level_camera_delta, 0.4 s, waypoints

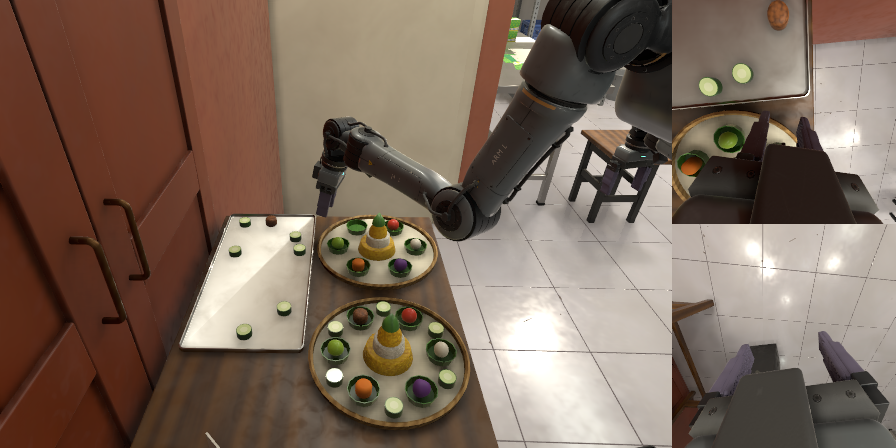R 817 611 1112, 0 100 0, 97 0 24, 94. L -27 590 971, -19 98 6, 29 0 96, 41. Base. Camera 1462, 0 55 83, 100 0 0

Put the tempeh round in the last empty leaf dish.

R500500500 L353518510499493495500 B500500500
